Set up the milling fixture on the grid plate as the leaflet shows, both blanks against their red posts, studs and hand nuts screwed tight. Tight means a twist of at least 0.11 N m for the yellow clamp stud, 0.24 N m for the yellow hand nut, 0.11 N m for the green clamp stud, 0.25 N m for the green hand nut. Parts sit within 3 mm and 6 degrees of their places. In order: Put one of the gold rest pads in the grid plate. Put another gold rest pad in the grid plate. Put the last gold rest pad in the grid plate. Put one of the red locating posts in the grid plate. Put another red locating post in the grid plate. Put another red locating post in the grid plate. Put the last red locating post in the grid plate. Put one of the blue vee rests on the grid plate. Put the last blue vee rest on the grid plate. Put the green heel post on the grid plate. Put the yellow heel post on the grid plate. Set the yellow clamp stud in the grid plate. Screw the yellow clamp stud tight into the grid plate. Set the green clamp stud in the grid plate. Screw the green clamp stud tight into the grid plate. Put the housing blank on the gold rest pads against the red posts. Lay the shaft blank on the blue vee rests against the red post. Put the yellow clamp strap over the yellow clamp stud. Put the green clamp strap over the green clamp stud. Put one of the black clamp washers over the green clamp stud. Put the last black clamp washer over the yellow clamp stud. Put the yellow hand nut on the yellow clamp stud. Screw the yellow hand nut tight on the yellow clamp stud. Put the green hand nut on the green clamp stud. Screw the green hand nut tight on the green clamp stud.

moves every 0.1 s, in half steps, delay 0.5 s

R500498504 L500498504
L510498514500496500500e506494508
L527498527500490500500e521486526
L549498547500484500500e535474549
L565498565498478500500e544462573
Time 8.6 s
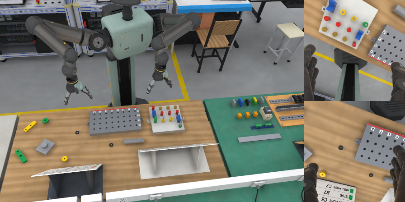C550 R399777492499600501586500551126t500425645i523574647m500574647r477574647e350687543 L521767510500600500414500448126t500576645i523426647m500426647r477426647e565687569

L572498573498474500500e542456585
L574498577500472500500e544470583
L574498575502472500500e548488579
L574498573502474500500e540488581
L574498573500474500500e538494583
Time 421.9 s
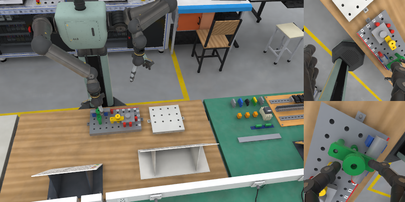C550 R423810495499600500430499571047t500467645i523602629m500532646r477600632e365694509 L490754527500600500442500418126t500576645i523426647m500426647r477426647e529673588

R498498502500456500500t500502500m500498500r500503497
Rt500508498i500498502m500487496r500501499
Rt500517494i500496504m500473489r500499501
Rt500525490i500494505m500463482r500496503
R498498502500520498500i500494505m500464484r500495504
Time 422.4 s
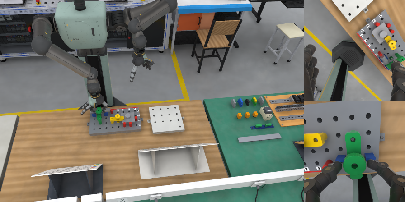C550 R423811495499600499403499478041t500470645i523602629m500528646r477599632e365694509 L490754527500600500442500418126t500576645i523426647m500426647r477426647e529673588

R498496502500564498500t500525490i500494505m500463483r500494504
R498496502500598500500i500493505r500494504
R498498500500608500500i500493505r500495504
R498498502500608500500i500493504r500494504
R496496502500610500500i500493504
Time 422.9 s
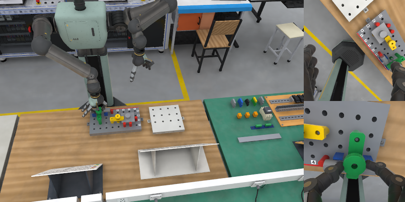C550 R423811495499600499405499468033t500474644i523598633m500525645r477596635e365694509 L490754527500600500442500418126t500576645i523426647m500426647r477426647e529673588

R496498500500610500500i500494504r500497501
R496498502500612500500i500494503r500499500e490528494
R496496502500608500500r500498501
R496498502500610500500i500498501r500495502e494524496
R496498502500610500500i500497501e498510498
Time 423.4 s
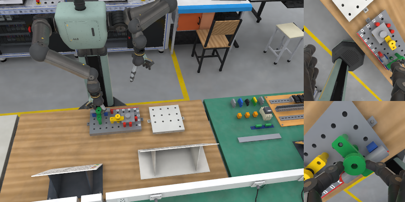C550 R423811495499600499417499556032t500474644i523588640m500524645r477587641e361702506 L490754527500600500442500418126t500576645i523426647m500426647r477426647e529673588

R496496502500612500500e498504498
R496496504500610500500r500497501e504502502
R496498504500610500500e502496500
R496498504500608500500e502500500
R496498504500608500500e502500500
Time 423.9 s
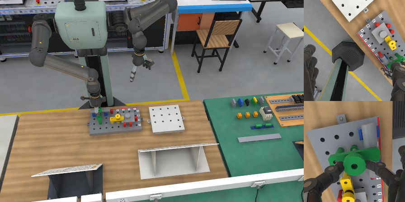C550 R424811495499600500507500600032t500474644i523581644m500524645r477582643e358710504 L490754527500600500442500418126t500576645i523426647m500426647r477426647e529673588

R496496504500608500500e502502500
R496496504500610500500e502498500
R498498504500608500500e500504498
R498498504500608500500e506500502
R498498504500610500500t500514496m500478493
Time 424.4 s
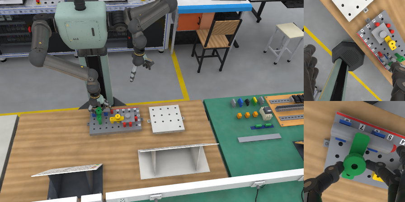C550 R423811494499600500590501544032t500475644i523578645m500524646r477578645e358710504 L490754527500600500442500418126t500576645i523426647m500426647r477426647e529673588

R498496504500612500500t500501500m500498500e498520498
R498498504500590498500t500499500m500501500
R498498502500544500500
Rt500500499
Rt500499500m500500499
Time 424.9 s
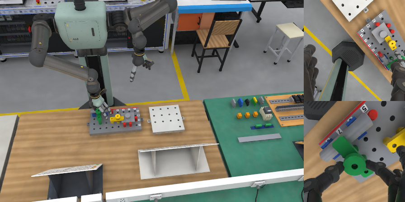C550 R423811495499600499584501446032t500475644i523578645m500525646r477578645e358711504 L490754527500600500442500418126t500576645i523426647m500426647r477426647e529673588

Rt500496500i500502499m500503500r500502499
Rt500496500m500504500
Rm500503500
R496500502i500511494r500511494
Rt500498500i500516490r500516491
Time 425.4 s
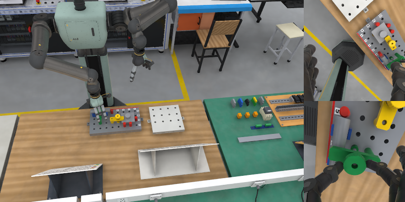C550 R423811495499600499546500411037t500472644i523578645m500527646r477578645e357714504 L490754527500600500442500418126t500576645i523426647m500426647r477426647e529673588

Rt500498501i500516490m500501501
Ri500513491r500511493
Rr500509493
R498498502500496498500i500505496
R498498502500460498500
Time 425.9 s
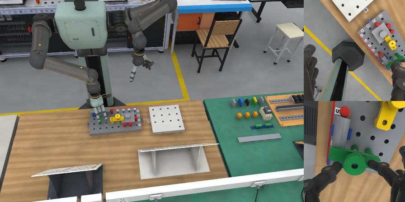C550 R423811495499600499546500411045t500468644i523585641m500531646r477585641e357714504 L490754527500600500442500418126t500576645i523426647m500426647r477426647e529673588

R498498500500418500500r500503497e512476504
R498498502500398500500
R498498502498394500500
R498498502498394500500r500504497e514468506
R498498502500394500500
